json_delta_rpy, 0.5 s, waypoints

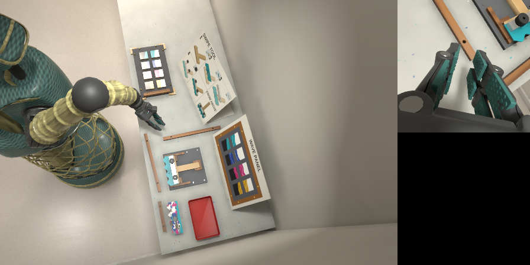R 579 -219 97, 45 -44 -78, -71 -71 -1, 23. Base. Camera 552 -790 1601, 14 30 -94, 97 -24 7

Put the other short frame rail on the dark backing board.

{"arm": {"position": {"x": -33.1, "y": -194.7, "z": -0.6}, "rotation": {"roll": -0.2, "pitch": 0.5, "yaw": -29.0}}}
